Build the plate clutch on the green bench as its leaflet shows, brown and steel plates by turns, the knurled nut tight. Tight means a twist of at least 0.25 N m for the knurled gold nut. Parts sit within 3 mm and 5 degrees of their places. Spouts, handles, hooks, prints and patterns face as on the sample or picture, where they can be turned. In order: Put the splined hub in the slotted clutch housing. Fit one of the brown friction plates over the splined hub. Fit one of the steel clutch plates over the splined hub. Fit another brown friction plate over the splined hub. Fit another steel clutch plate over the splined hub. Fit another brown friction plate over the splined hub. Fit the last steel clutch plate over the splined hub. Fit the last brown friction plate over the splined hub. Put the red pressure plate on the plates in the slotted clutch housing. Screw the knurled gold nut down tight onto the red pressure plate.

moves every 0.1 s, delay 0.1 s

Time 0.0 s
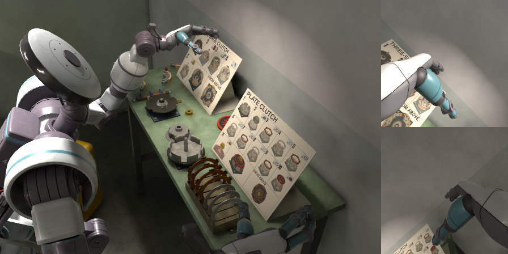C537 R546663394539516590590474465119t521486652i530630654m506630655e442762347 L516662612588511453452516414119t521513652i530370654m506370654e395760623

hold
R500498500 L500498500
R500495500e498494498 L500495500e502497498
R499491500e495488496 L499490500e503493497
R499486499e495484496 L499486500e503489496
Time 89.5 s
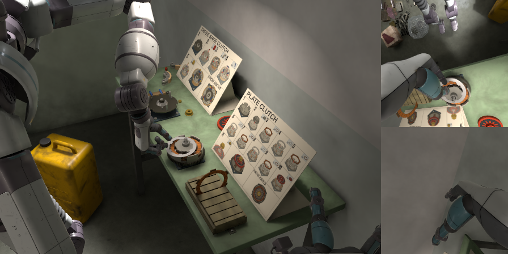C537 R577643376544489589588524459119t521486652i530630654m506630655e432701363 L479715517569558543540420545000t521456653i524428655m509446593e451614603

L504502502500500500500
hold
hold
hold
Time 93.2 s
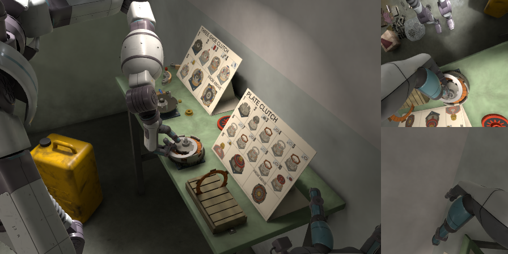C537 R577643376544489589588524459119t521486652i530630654m506630655e432701363 L485720521572559537543420542000t521456653i524430654m509446593e448614606

L494489499i498486502
L488487495
L486488493i500502500
L488490494i501510499
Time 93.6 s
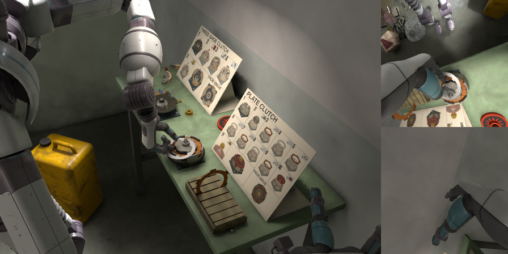C537 R578643376544489589588524459119t521486652i530630654m506630655e432701363 L482716520572559538543420542005t521456653i522415657m509446593e448612606

Li501511498
hold
L500501501
L499500500500501500500i500501500
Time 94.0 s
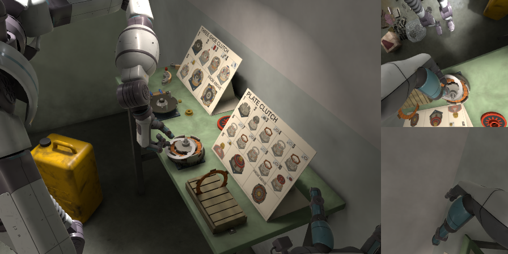C537 R578643376544489589588524459119t521486652i530630654m506630655e432701363 L480714519572558538543420542000t521456653i524426655m509446593e448611606

hold
hold
hold
hold
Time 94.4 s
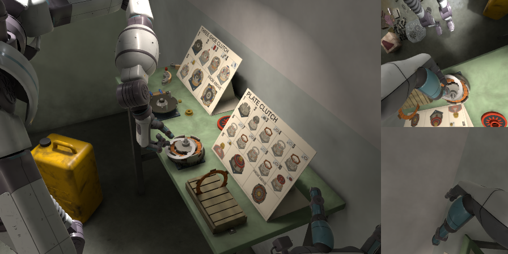C537 R577643376544489589588524459119t521486652i530630654m506630655e432701363 L479714519572558537543420541000t521456653i524427655m509446593e448611606

L496505498502500497500t500502501i500498500
L490509495503500494500t500503501
L482513490504501490500i500498500e514521482
L479515488505501487500
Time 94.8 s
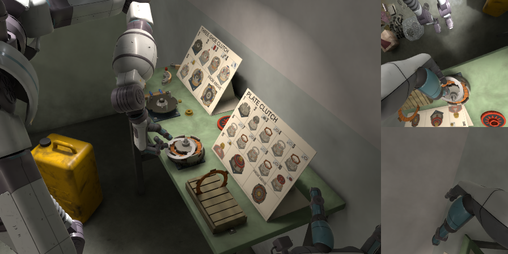C537 R578643376544489589588524459119t521486652i530630654m506630655e432701363 L476716517577551539537415538003t521459654i524425655m509446593e451616602

L480518488506501486500
L485519491506501486500
L491519495505502487500
L497518499505502488500e501534487
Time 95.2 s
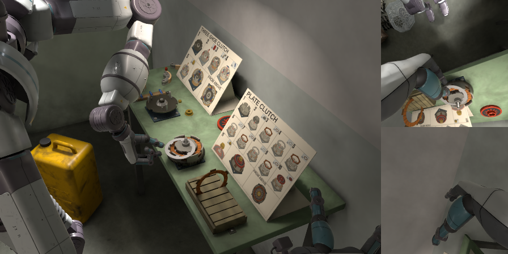C537 R578643376544489589588524459119t521486652i530630654m506630655e432701363 L470723513586532541520407531003t521459654i524425655m509446593e457630592

L502514501504501491500e495530496
L505510502502500495500e493521502
L509504503501500498500e495507505
L511502504e497498505
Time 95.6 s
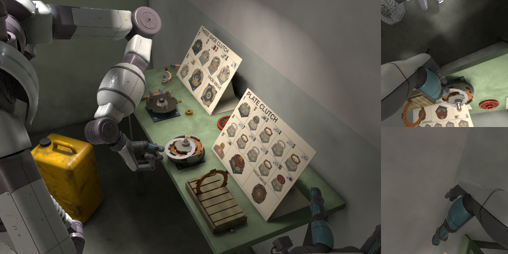C537 R577643376544489589588524459119t521486652i530630654m506630655e432701363 L472727514588522541511404527003t521459654i524425655m509446593e455639591

L513500504
L511500503
L506500502
hold
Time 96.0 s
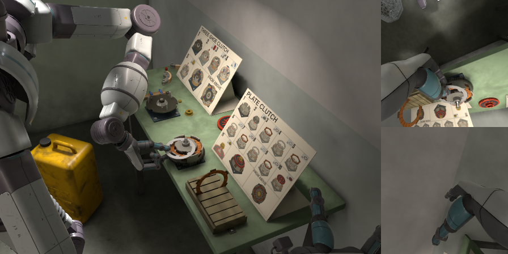C537 R578643376544489589588524459119t521486652i530630654m506630655e432701363 L477727515588522541511404527003t521459654i524425655m509446593e454637593

hold
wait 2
L502500500t500494500i500504500
L503499501t500493500i500505500
Lt500493500i500506500
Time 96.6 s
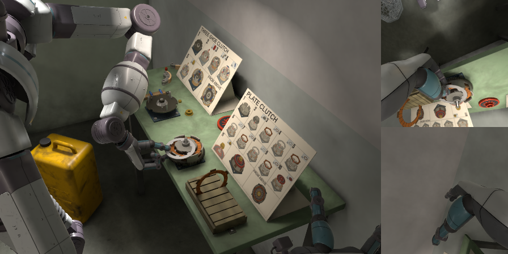C537 R578643376544489589588524459119t521486652i530630654m506630655e432701363 L477727515588522541511404527000t521456654i524427655m509446593e454636593

Lt500494499i501506500
Lt500498499i500505500
Lt501490496i502510496m500500498
Lt503476491i504522490m500500496
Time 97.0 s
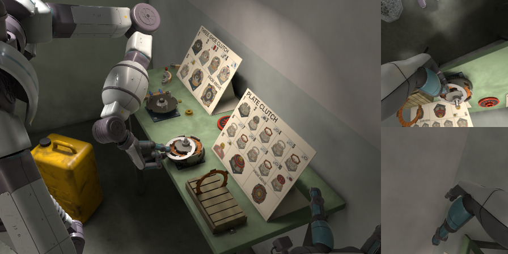C537 R577643376544489589588524459119t521486652i530630654m506630655e432701363 L477726516588522541511404527000t521452654i524432656m509446593e454636593

L500499500t505465484i506531483
L500493500t505465483m500500496
L501486500i507531483m500500496
L504481502499499500500t506467484i506532483m500500496
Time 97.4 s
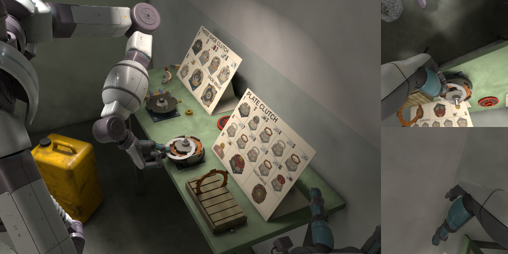C537 R578643376544489589588524459119t521486652i530630654m506630655e432701363 L478725516588522541511404527000t520448652i525434655m509446588e454634594

L506482503499498501500m500500496
L510486505498496503500
L512492506497495505500m500500496
L512495507496495504500
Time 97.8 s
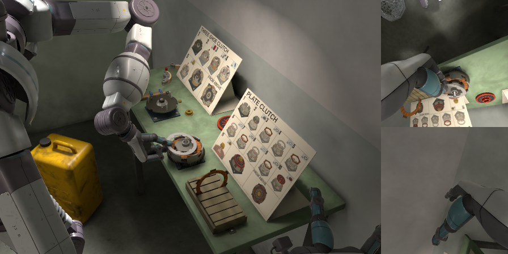C537 R577643376544489589588524459119t521486652i530630654m506630655e432701363 L481718517586526544513406530000t520448652i525434654m509446583e453629598

L510496506497496503500m500499497
L505497504498497502500
L502499501e501496500
hold
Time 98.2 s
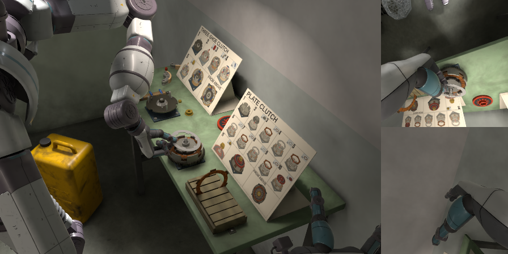C537 R578643376544489589588524459119t521486652i530630654m506630655e432701363 L484717520582532547516407534000t520448652i525434654m509445580e451627600

hold
hold
hold
L499502501497500499500t508467484m500499499
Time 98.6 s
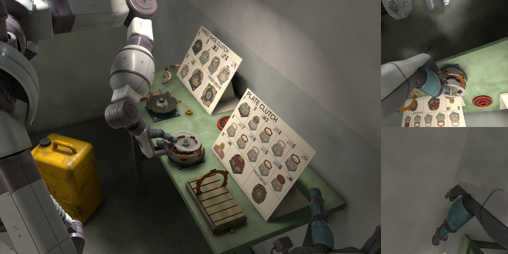C537 R578643376544489589588524459119t521486652i530630654m506630655e432701363 L484717520582531547516407534000t520448652i525434654m509445580e452626600

L499503502494499498500
L499504502492499498500
L500504502492499498500
L500505502
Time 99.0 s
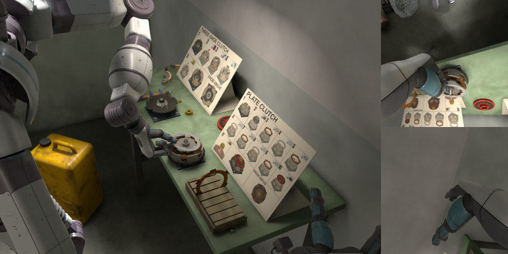C537 R577643376544489589588524459119t521486652i530630654m506630655e432701363 L484719520582534545513411544000t520448652i525434654m509444579e447628605

L500507501497500499500
L500509500
L500509500
hold
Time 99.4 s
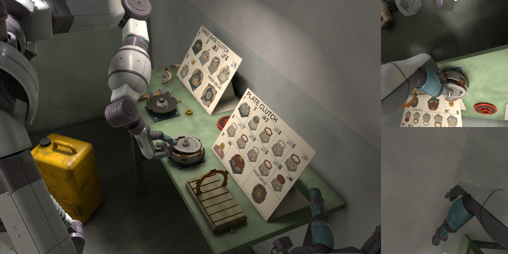C537 R578643376544489589588524459119t521486652i530630654m506630655e432701363 L484722520583535545512412546000t520448652i525434654m509444579e445631606

hold
L500500500t509467484
hold
hold
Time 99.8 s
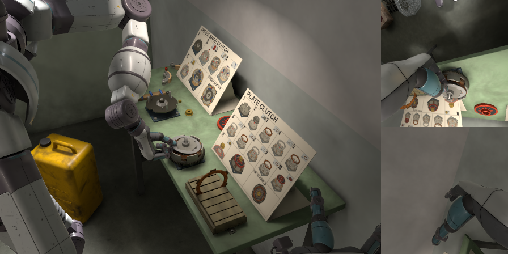C537 R578643376544489589588524459119t521486652i530630654m506630655e432701363 L484722520583534544512412546000t520448652i525434654m509444579e445631606

L501499500t505483493i503517493
L501498500t499500500i500501500
L500498500t500501500i500499500
L499499500
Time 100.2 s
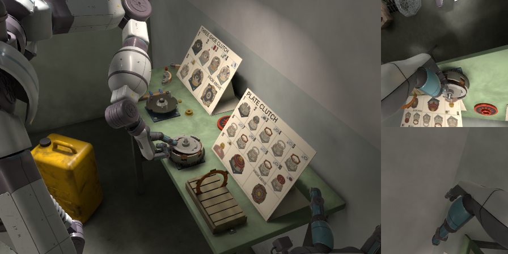C537 R577643376544489589588524459119t521486652i530630654m506630655e432701363 L484722520583535544512412546000t520451653i525432655m509444579e445631606

L497500499t501500499i500500499
L493500497i500500499
L491500496t500505500i499496500m500500501
L491500496t501507500i499493500m500501506
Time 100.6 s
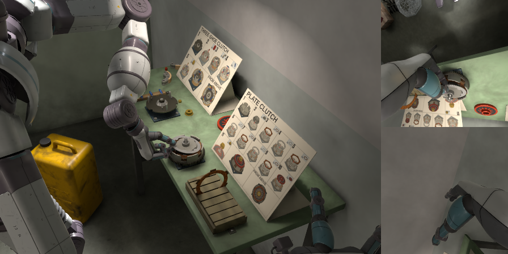C537 R578643376544489589588524459119t521486652i530630654m506630655e432701363 L481722519583535544512412546000t520452652i525430654m509444579e446632606

L491498495t501506501i499493500m500502509
L489496495i499497501m500501505
L488495495m500500503e504500495
L488495495i500501500m500500503
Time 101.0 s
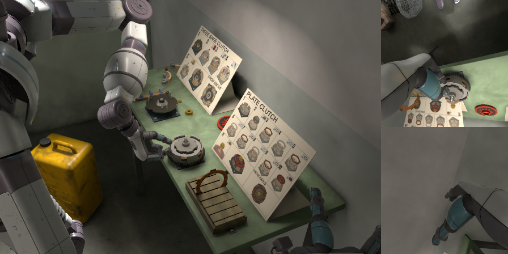C537 R578643376544489589588524459119t521486652i530630654m506630655e432701363 L477720517583535544512412546003t521458653i524424655m509445587e447633604

L492496497
Lm500500503
Lm500500503
hold
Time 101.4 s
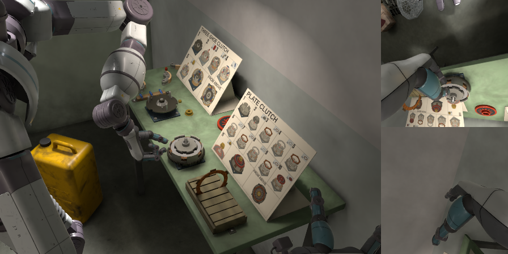C537 R577643376544489589588524459119t521486652i530630654m506630655e432701363 L475719517583534544512412546003t521458653i524425655m509446591e447633604

Lm500500502
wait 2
L502499495497498499500t500498500i500502500
L504498490493497499500t501493498i501506498m500500499
L506496485489496498500t500499500i500501500m499500500
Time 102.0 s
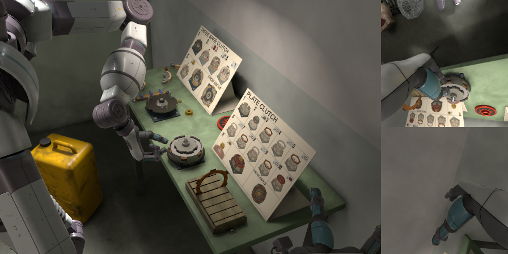C537 R577643376544489589588524459119t521486652i530630654m506630655e432701363 L475719515582535545511413549001t521457653i524426655m509446593e447634604

L508495482487495497500t500498500i500502500
L509495479485493496500t501490497i502510497m500500498
L510495478483493496500t500501501i500499501m500500501
L510494477483493495500e494514501
